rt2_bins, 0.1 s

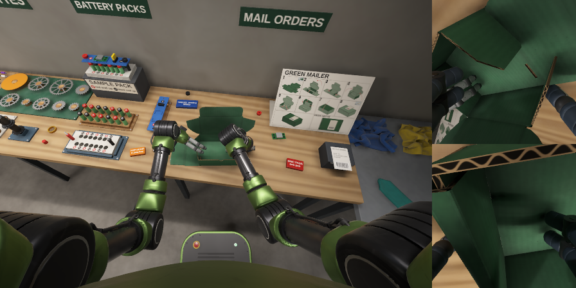R 556 -116 19, 26 5 -97, 4 100 6, 85, tips 0 -52 145, 12 50 146, -12 51 147. L 553 92 70, 1 -61 -79, 70 57 -43, 87, tips 0 53 145, 12 -51 146, -12 -51 146. Base. Head 0 60. Camera 96 0 878, 50 0 -87, 0 -100 0

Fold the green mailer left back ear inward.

0 128 128 128 128 128 128 74 128 128 128 128 128 128 128 128 128 130 115 128 128 128 128 83 128 128 128 128 128 128 128 128 128 128 128 128 128 128
